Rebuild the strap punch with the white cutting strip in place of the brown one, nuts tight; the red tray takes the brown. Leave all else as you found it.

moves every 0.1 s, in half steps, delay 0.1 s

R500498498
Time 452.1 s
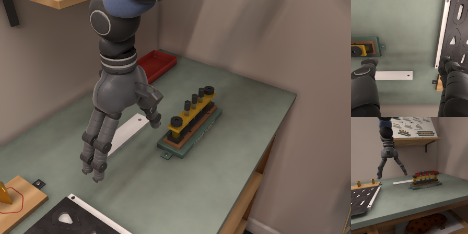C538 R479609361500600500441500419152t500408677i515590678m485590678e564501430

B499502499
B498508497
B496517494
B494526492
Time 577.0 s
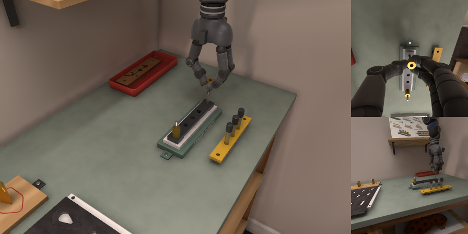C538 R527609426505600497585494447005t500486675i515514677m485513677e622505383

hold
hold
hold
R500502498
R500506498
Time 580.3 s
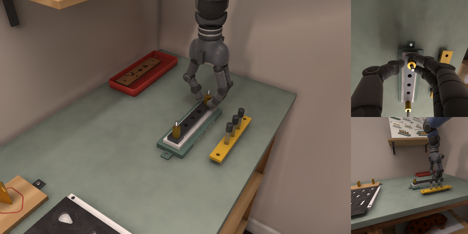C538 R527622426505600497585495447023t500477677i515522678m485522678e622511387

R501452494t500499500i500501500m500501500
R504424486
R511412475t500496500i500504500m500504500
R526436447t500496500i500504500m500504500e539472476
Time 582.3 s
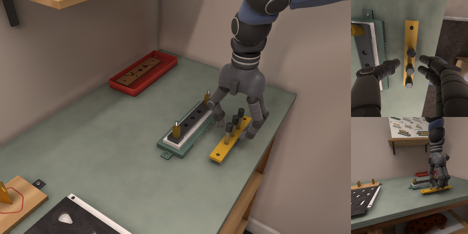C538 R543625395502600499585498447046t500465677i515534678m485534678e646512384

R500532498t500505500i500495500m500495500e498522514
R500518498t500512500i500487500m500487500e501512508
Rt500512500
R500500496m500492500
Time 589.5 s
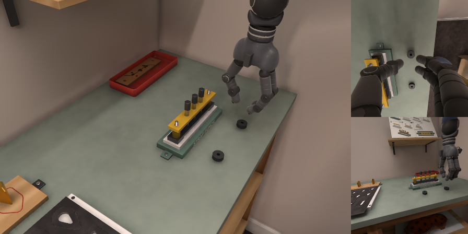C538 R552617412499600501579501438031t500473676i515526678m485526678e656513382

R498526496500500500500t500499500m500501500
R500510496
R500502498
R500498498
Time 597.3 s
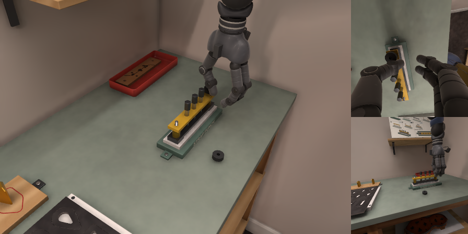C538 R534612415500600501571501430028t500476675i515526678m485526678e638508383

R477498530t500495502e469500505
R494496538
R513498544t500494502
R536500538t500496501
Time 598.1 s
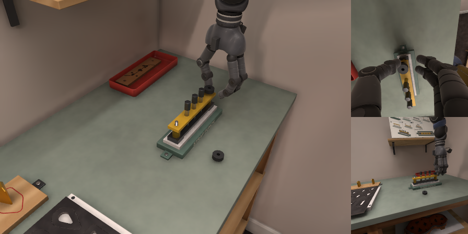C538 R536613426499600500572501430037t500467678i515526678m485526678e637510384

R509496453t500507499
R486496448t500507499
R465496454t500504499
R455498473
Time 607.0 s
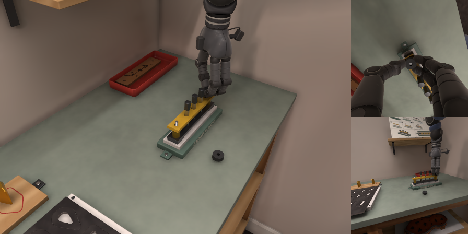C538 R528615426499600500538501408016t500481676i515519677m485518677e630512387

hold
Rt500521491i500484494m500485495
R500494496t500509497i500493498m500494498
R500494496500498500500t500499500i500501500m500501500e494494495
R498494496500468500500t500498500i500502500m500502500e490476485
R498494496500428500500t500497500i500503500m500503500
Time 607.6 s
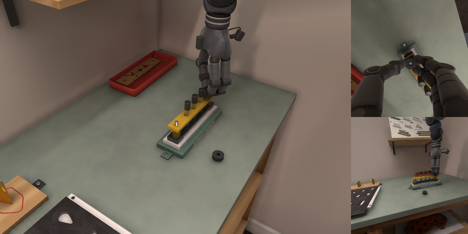C538 R528614426499600500538500408017t500479676i515520678m485519677e630511386

R499494494500406500500t500497500i500503500m500504500
R498496496502400500500t500496500i500504500m500506500e491480487
R500498496502400500500t500495500m500506500
R498496496500398500500t500497500i500503500m500504500e490478485
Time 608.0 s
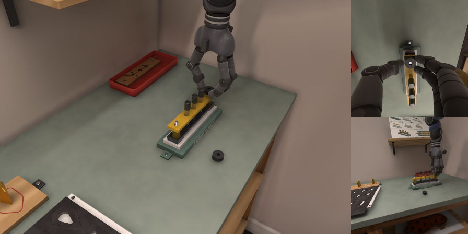C538 R528614426500600500584500446026t500475676i515524678m485523677e628505383

R498498496500410500500t500504500i500496500m500497501
R498498496500446500500t500505500m500494501
R500498496m500496500e505514509
R502498498t500504500i500501500m500495500
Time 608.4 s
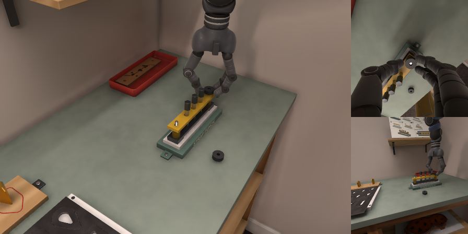C538 R528614425500600500600500502025t500476676i515523678m485524678e626501380

R500498500500514500500t500502499i500498499m500498499
R498496498500550500500t500513495i500490497m500490497
R500498498500584500500t500523490i500482494m500482493
R502498500500598500500t500521491e508526519
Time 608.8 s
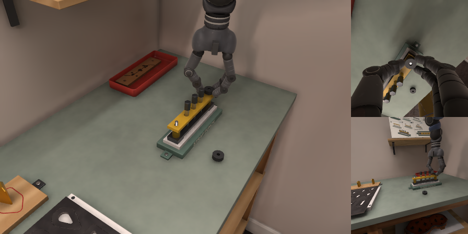C538 R528614425499600500599501488020t500478676i515521677m485521678e627504381

R502496498500602500500
R500496496500602500500t500522490i500486495m500482493
R500496496500602500500t500525488i500485493m500479491e504526517
R497496494500580500500t500527487i500486494m500476490
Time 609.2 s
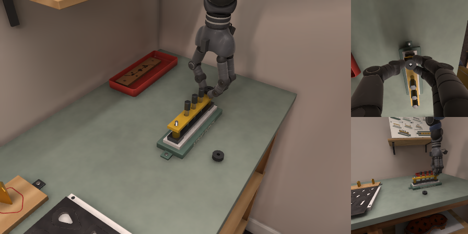C538 R528615426499600500567501426016t500480675i515515676m485521678e630509385

R495496491500540500500t500527487i500486494m500473489
Ri500489495m500472489
hold
Rt500525488i500490496m500474490
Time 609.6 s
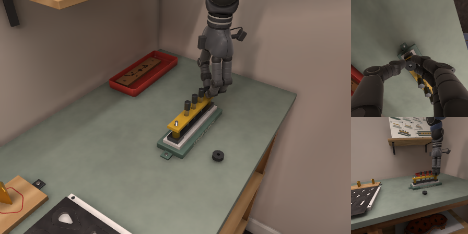C538 R529615427499600500537500407014t500481675i515512675m485522678e631511386

Rt500512495i500495498m500487496
Rt500499500i500500499m500500501
Rt500498500i500501500m500501500
Rt500498500i500503500m500503500
Rt500497500i500504500m500504500
Rt500495500i500511501m500505500
Rt500494501i500514502m500506501
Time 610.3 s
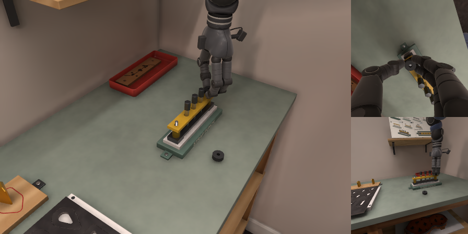C538 R529615426499600500537500407020t500477676i515514676m485524677e630511386

Rt500496501i500517502m500506501
Ri500513502m500503501
Ri500503501m500499500
Ri500498500
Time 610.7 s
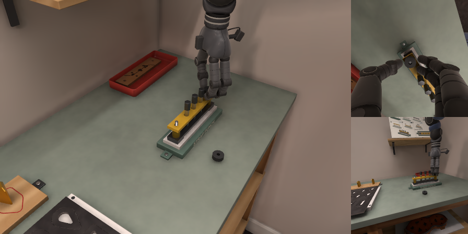C538 R528614426499600500537500407036t500472676i515531678m485530678e630511386

Ri500496500m500497500
R498484498
R498462498m500498500
R499430494
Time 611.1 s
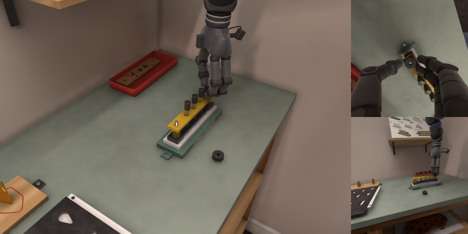C538 R528613426499600500537500407033t500472677i515528678m485527678e630511386

R501406488500498498500m500501500e488442460
R502422462500488500500m500501500e497434453
R504472426502476500500e518462470
R509518404500470500500e531496491
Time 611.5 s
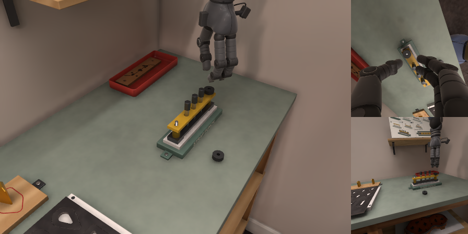C538 R528598421499600500542501409033t500472677i515527678m485527678e630500379

R509538400500468500500
R509546400500466500500
R508546394498466500500
R507544398498468500500e518526518
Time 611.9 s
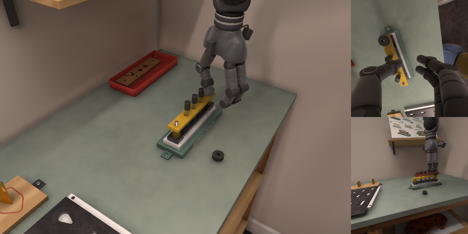C538 R530606400499600501563502422033t500472677i515527678m485527678e637500377

R507550400498468500500
R507556420498474500500
R504560446498484500500
R501550472498492500500
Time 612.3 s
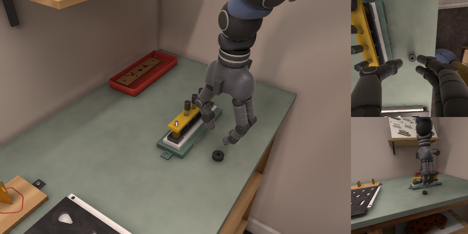C538 R532618382499600501577501436033t500472677i515527678m485527678e639504380

R499536488
R501518494
R500506496
hold
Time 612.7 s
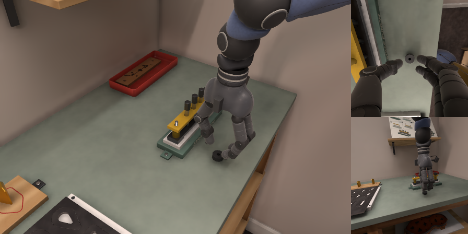C538 R532625380500600500578501438033t500472677i515527678m485527678e637508383

hold
R498500498
R498514500e498506504
R498528500
R498534500
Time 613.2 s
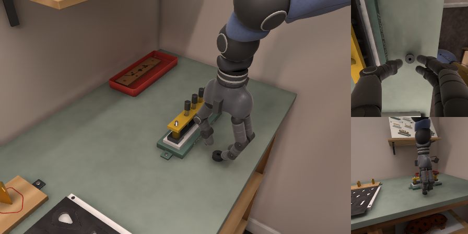C538 R532626380499600500578501438033t500472677i515527678m485527678e637508383

R500530498t500504500i500496500m500495500
R500520498t500505500i500495500
Rt500505500i500495500m500495500
Rt500505500i500495500m500495500
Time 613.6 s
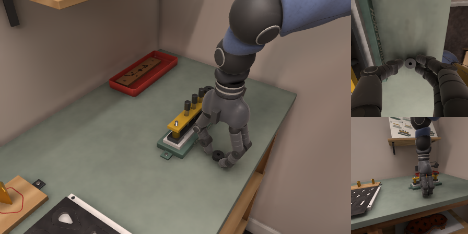C538 R532633380500600500578500438028t500474677i515525678m485524678e635511386

Rt500505499i500496499m500496499
Rt500516494i500487496m500487496
R500498498t500525488i500480492m500480492
Rt500523489i500481493m500482493
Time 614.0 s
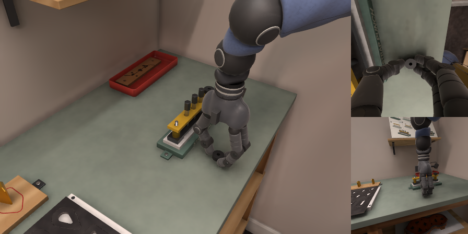C538 R532633380499600500578500438020t500478676i515521678m485521678e635511386

Rt500521491
Rt500520492i500482493
Rt500519492m500484494
R498494496
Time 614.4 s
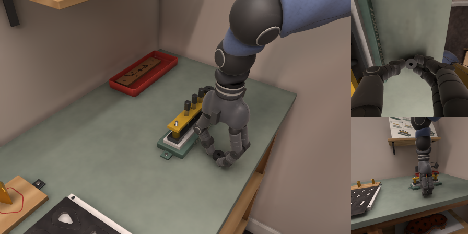C538 R532633380499600500578501438018t500480675i515521678m485520678e635511386

R498478496t500519493i500483494
R496458498t500518493
R483434504500494500500e498470480
R467422510500488500500i500484495m500486495e483460476
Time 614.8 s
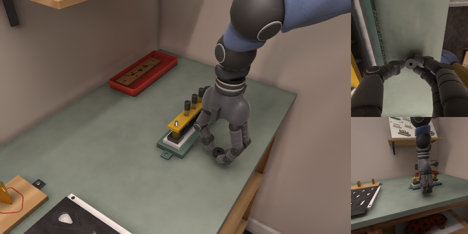C538 R531629380499600500578501438018t500480676i515521678m485520678e636510385

R444426516500482500500t500517493i500485495e458462479
R427436522500476500500m500487495e440466483
R421444525500474500500t500516494i500486495
R423448525502474500500m500487496
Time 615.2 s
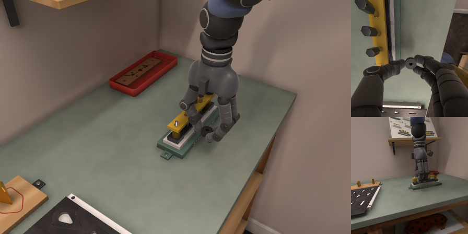C538 R521615384499600500586501448018t500479676i515521678m485520678e628501380

R435466521502478500500t500515494m500488496
R448484516502482500500
R467504508502488500500i500487495
R486514502
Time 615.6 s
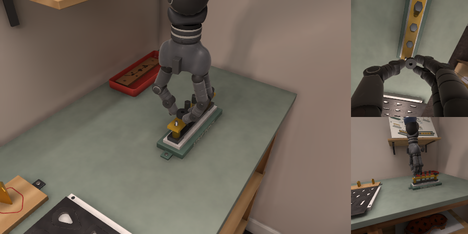C538 R507607389500600500593500463019t500479676i515521678m485520678e615497377

R496510498
R500500498500500502500
hold
hold
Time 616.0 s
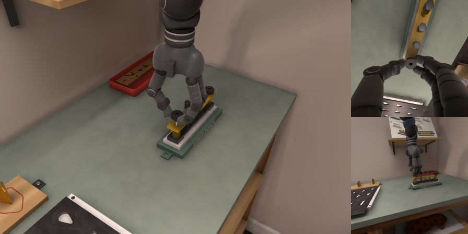C538 R505610390499600500594501465019t500479676i515521678m485520678e613498378

R498504496
R498510496
R498512496
R498510496
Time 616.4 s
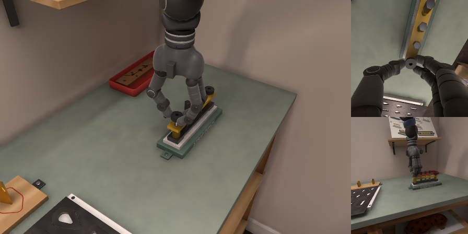C538 R505611390499600500594501465019t500479676i515521678m485520678e613499378

R498508496e494502501
R500508496e496502502
Re498504502
hold
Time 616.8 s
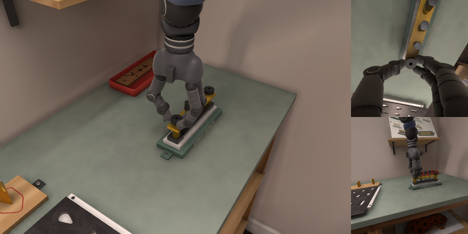C538 R505613390499600500594501465019t500479676i515521678m485520678e612499378

hold
Rt500516494i500486495
Rt500512496i500489497m500491497
Rt500504499i500496499m500497499
R500498496t500499500i500501500m500501500
R511494493t500498500i500502500m500502500
R521492492t500497500i500503500m500503500
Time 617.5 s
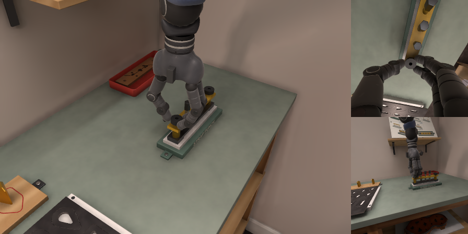C538 R505613390499600500594501465022t500477677i515522678m485521678e612499378

R532492506t500498499i500504500m500504500
R538494520
R544498517
R544498499t500509497
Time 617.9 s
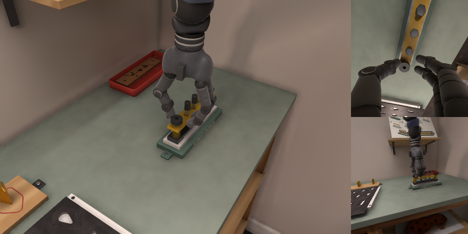C538 R511612392499600500594501465035t500467678i515525678m485524678e618499379

R537496476t500510497m500501500
R525496459t500511497
R506496450
R487498452500498498500e485492494
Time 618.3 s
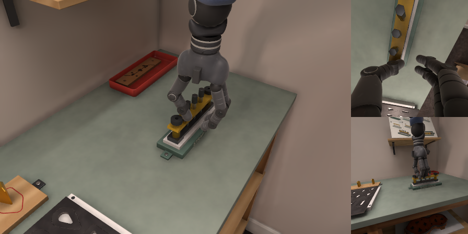C538 R518612387499600500594501465026t500477675i515526678m485525678e625500379

R472498463t500497501m500501500
R462498478t500495502
R460498497t500494502i500501500m500501500
R464498516
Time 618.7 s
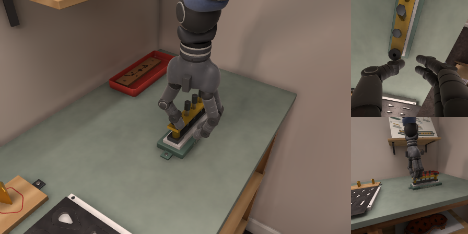C538 R512613381500600500594500466026t500477675i515526678m485526678e620498378

R478498534t500493502
R493498545t500493502
R516500550t500495501
R533502542e528506505
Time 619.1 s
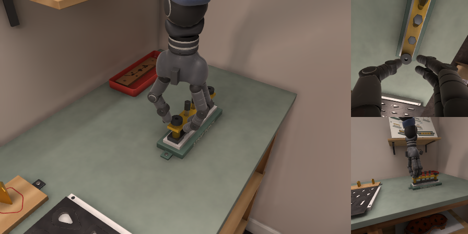C538 R507612388500600500594500466035t500469677i515526678m485526678e615499378

R544500521t500502500
R545498497t500505500
R535496476t500506499
R525498461t500508499
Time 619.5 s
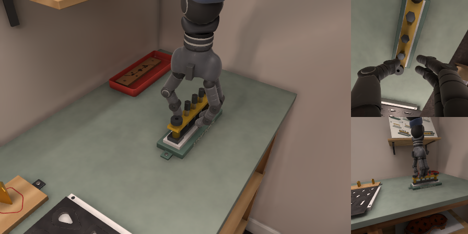C538 R516613392499600500594501465038t500466678i515526678m485526678e622500379

R506498450t500508498
R487498438t500508498
R469496452t500501500e472494497
R461498475t500498500
